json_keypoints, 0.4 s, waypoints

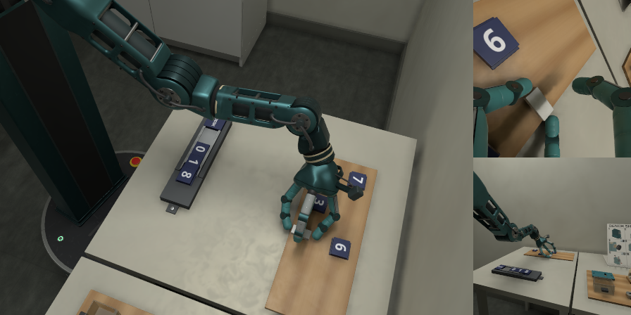R 662 22 784, 15 -70 -70, -80 -50 34, 55, tips 0 -35 152, 31 18 153, -31 18 152. Camera 773 -390 1606, -32 49 -81, 83 55 0
{"arm": {"points": [644.4, 106.1, 868.2, 691.7, 41.1, 771.6, 632.2, 3.6, 796.7], "thumb": [0.0, -35.4, 152.1], "index": [30.9, 17.9, 152.7], "middle": [-31.0, 17.9, 152.4]}}

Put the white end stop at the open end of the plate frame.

{"arm": {"points": [643.6, 105.5, 862.5, 690.5, 40.4, 765.8, 631.3, 3.1, 790.8], "thumb": [0.0, -34.7, 152.6], "index": [29.5, 17.0, 152.7], "middle": [-30.8, 18.0, 153.0]}}
